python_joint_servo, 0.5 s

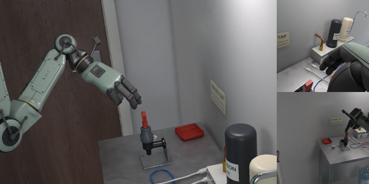R joints -50 -8 132 -48 -105 94, 435 170 248, 40 19 -90, 54 -84 6, 73, tips 20 10 149, 31 102 150, 8 102 150, -13 48 80. Torso joints 822. Camera 467 -1144 821, 1 92 -39, 99 -6 -12
arm.servo_j([-0.878, -0.139, 2.302, -0.842, -1.835, 1.644])
arm.gripper.move(0.073)
arm.move_thumb(0.020, 0.010, 0.149)
arm.move_index(0.031, 0.102, 0.150)
arm.move_middle(0.008, 0.102, 0.150)
arm.move_ring(-0.013, 0.048, 0.080)
torso.move(0.822)

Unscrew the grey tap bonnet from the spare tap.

arm.servo_j([-0.848, -0.194, 2.332, -0.844, -1.819, 1.646])
